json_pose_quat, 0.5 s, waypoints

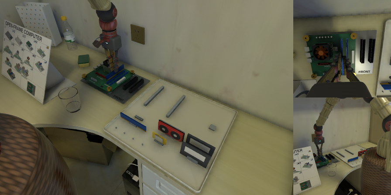R 700 -23 859, 0 0 -100, -33 -94 0, 5. Base. Camera -2 -407 1379, 70 21 -68, 29 -96 0
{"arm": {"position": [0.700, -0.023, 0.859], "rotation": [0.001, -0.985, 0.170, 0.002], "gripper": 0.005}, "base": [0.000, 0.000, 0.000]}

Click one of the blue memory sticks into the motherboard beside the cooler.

{"arm": {"position": [0.701, -0.024, 0.857], "gripper": 0.000}}
